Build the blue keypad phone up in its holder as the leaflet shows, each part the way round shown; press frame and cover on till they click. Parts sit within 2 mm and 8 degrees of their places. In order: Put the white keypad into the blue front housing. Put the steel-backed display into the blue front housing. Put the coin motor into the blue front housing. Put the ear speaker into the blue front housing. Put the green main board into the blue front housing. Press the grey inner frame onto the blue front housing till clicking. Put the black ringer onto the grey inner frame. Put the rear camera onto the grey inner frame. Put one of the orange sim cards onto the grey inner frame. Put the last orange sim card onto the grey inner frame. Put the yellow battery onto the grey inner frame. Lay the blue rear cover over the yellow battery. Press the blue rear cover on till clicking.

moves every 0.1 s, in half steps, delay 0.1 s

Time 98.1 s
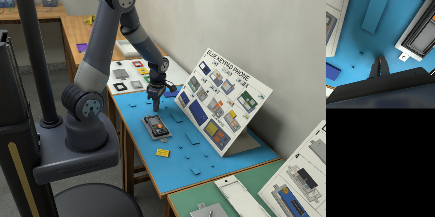C533 R502664493501600501468501405005e467536460

R478506489498458501500
R478506489498458501500
R479506488498458501500
R480506489500458500500
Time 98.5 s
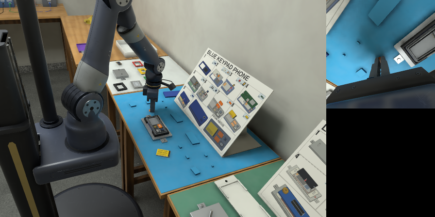C533 R498664491501600500500500400005e464535459

R479506488500458500500
R478506489498458501500
R479506490498460501500
R480506489500460500500
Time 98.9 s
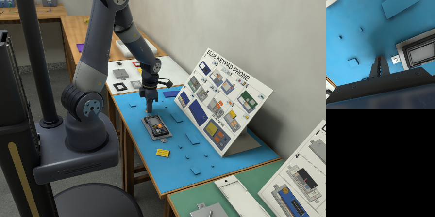C533 R494664489501600500531500405005e462534458

R483506490500464500500
R487506492498478501500
R494506495498490501500
hold
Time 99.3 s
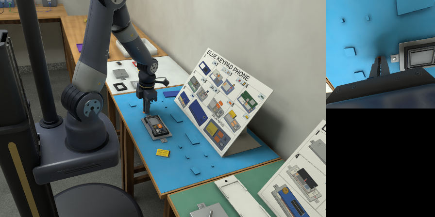C533 R491664488501600500550500414005e461534457

R498506497500498500500
hold
hold
R498502497
R498498497
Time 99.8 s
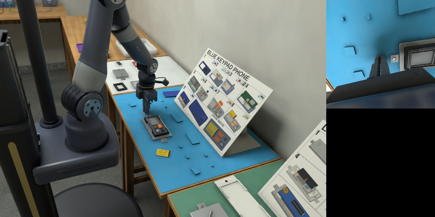C533 R491664488501600500552500414005e460533457

R500494500
R504490502
R508490504
R511492505
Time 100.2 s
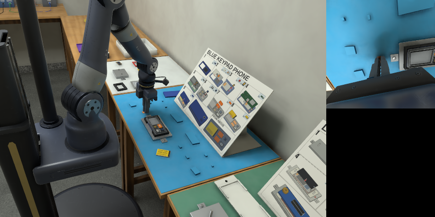C533 R491663488501600500552500414005e460533456

hold
R503498500
hold
R502500499
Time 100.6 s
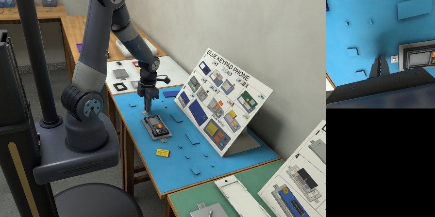C533 R493662489501600500552500414005e460533456

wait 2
R500500500500502500500
R498502501500506500500
R497504500501512502500
R496508501501516502500
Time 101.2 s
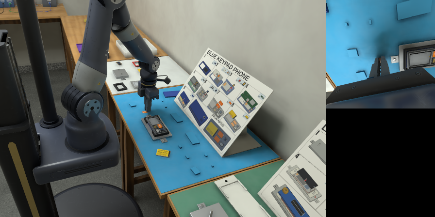C533 R493662489501600500550500413005e460533457

R498508501500512500500
R500508500
R499506498
R499506498
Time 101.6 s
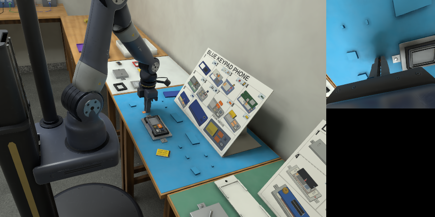C533 R493664490500600500542500409005e461534458

R498506497
R495506496
R491506494
R484506491500502500500
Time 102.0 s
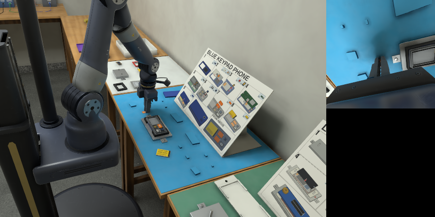C533 R492664490500600500543500409005e461534458

R480506489
R478506489
R478506489498502501500
R478506489
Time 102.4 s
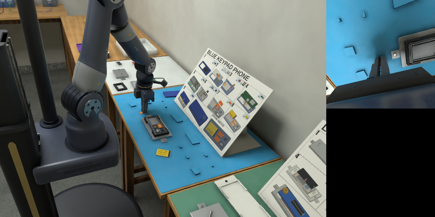C533 R489664488501600501541500409005e459533457

R479506488500502503500
R479506488501502502500
R478506489500502500500
R479506490500502500500
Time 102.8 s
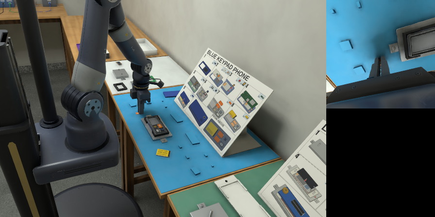C533 R485664486501600501540501408005e457532455

R480506489498502501500
R480508489498502501500
R478506489
R478506489
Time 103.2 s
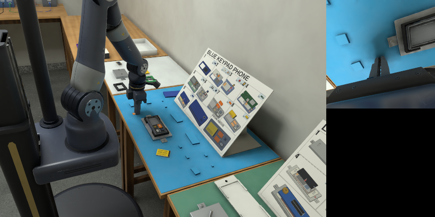C533 R481664485501600500538500408005e455532454

R480506489
R480506489
R478506489
R479506490
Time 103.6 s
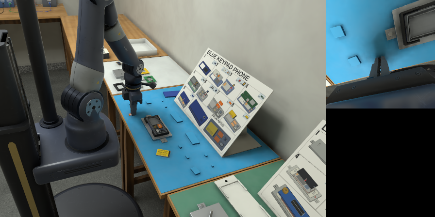C533 R477664483501600500538500408005e453531453

R480506489
R480506489
R480506489
R482506491
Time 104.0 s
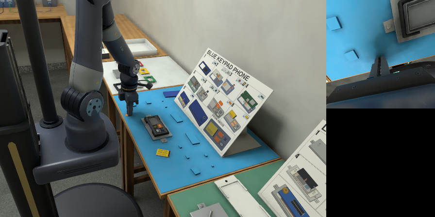C533 R473664481501600500538500408005e451530451

R487506495
R492506496
hold
hold
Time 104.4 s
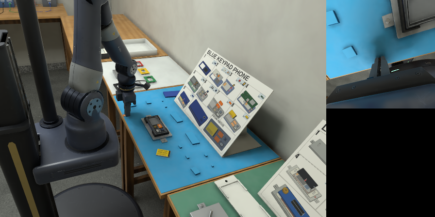C533 R471664481501600500538500408005e449530450

R498506497
R495506496
R491506494
R488506494500498500500
R488506494500496500500
R488506494
